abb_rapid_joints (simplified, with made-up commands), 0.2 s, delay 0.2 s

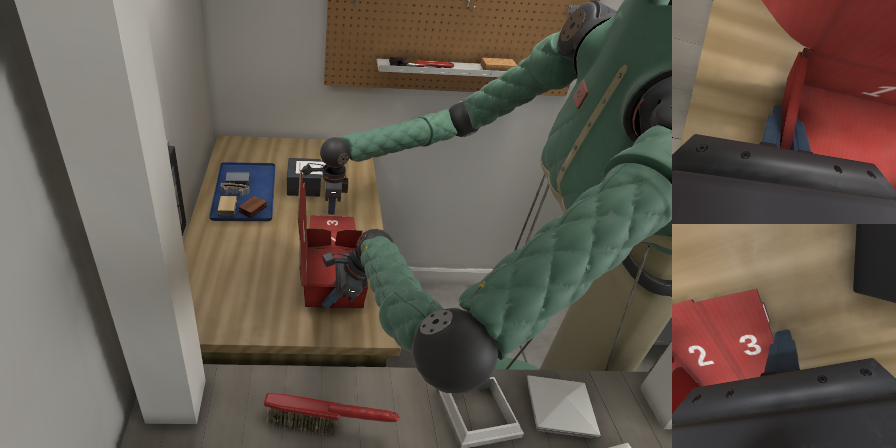R joints 21 40 -38 102 43 -93 34, 674 -297 795, 0 0 -100, 5 -100 0, 0. L joints 64 37 -108 111 24 -70 99, 667 98 804, 50 3 -86, 6 -100 0, 9. Torso joints 847. Base. Camera 663 1015 1771, 0 -79 -62, -100 -4 6
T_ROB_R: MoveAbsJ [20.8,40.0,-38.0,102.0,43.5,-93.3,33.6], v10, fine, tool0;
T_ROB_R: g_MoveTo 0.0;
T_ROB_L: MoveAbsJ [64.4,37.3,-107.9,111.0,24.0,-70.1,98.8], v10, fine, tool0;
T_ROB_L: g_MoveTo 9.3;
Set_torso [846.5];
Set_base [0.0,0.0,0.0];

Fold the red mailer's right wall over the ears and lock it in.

T_ROB_R: MoveAbsJ [21.1,39.4,-38.2,102.7,43.2,-94.2,34.4], v50, fine, tool0;
T_ROB_R: g_MoveTo 3.2;
T_ROB_L: MoveAbsJ [64.1,37.3,-108.1,110.9,22.5,-70.3,99.3], v10, fine, tool0;
T_ROB_L: g_MoveTo 7.2;
